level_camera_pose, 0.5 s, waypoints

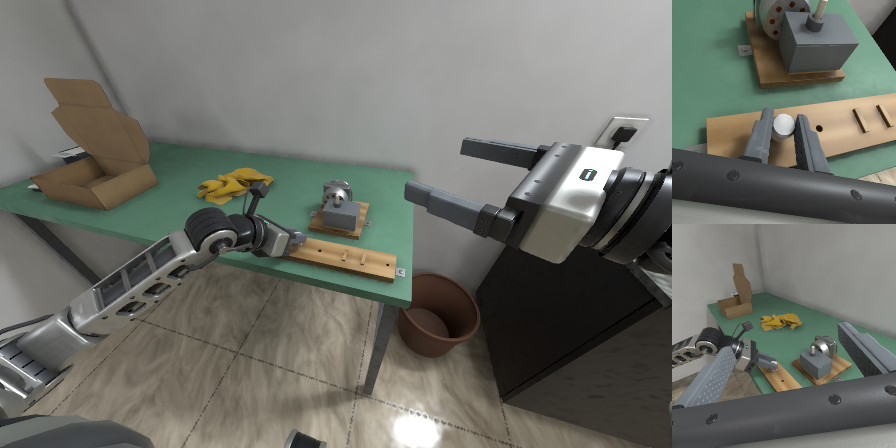R 127 109 238, -66 7 75, 73 -15 66, 110. L -93 356 401, 49 60 63, 79 0 -61, 23. Camera 411, 0 62 78, 100 0 0
R532527310434507575573485566110 L477589350549560563579500439023

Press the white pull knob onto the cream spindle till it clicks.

L488569362549560563579500439000
